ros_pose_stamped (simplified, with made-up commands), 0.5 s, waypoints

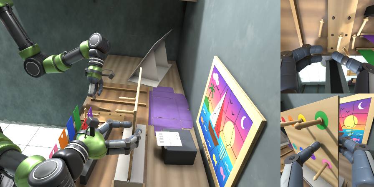R 636 -394 228, 91 41 0, 41 -91 0, 31, tips 0 -25 145, 12 23 147, -12 23 146. L 519 -8 99, 0 0 -100, -27 -96 0, 18, tips 0 18 130, 12 -17 130, -12 -17 130. Base. Camera 565 -845 614, 16 85 -50, 99 -13 9
right_pose: {position: {x: 0.6362, y: -0.3941, z: 0.2283}, orientation: {x: -0.693, y: -0.149, z: -0.690, w: 0.150}}
right_gripper: {position: 0.0307}
right_thumb: {thumb_x: 0.0000, thumb_y: -0.0246, thumb_z: 0.1454}
right_index: {index_x: 0.0115, index_y: 0.0235, index_z: 0.1470}
right_middle: {middle_x: -0.0115, middle_y: 0.0230, middle_z: 0.1461}
left_pose: {position: {x: 0.5193, y: -0.0076, z: 0.0989}, orientation: {x: -0.991, y: 0.136, z: 0.000, w: 0.000}}
left_gripper: {position: 0.0183}
left_thumb: {thumb_x: 0.0000, thumb_y: 0.0182, thumb_z: 0.1299}
left_index: {index_x: 0.0115, index_y: -0.0172, index_z: 0.1303}
left_middle: {middle_x: -0.0115, middle_y: -0.0171, middle_z: 0.1303}
base: {forward: 0.0000, left: 0.0000, turn_left: 0.000}

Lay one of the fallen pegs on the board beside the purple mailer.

right_pose: {position: {x: 0.6364, y: -0.3940, z: 0.2282}, orientation: {x: -0.693, y: -0.149, z: -0.689, w: 0.150}}
right_gripper: {position: 0.0302}
right_thumb: {thumb_x: 0.0000, thumb_y: -0.0248, thumb_z: 0.1450}
right_index: {index_x: 0.0115, index_y: 0.0233, index_z: 0.1470}
right_middle: {middle_x: -0.0115, middle_y: 0.0228, middle_z: 0.1460}
left_pose: {position: {x: 0.5087, y: -0.0460, z: 0.0627}, orientation: {x: -0.991, y: 0.136, z: 0.000, w: 0.000}}
left_gripper: {position: 0.0184}
left_thumb: {thumb_x: 0.0000, thumb_y: 0.0184, thumb_z: 0.1300}
left_index: {index_x: 0.0115, index_y: -0.0171, index_z: 0.1304}
left_middle: {middle_x: -0.0115, middle_y: -0.0174, middle_z: 0.1305}
base: {forward: 0.0000, left: 0.0001, turn_left: 0.000}
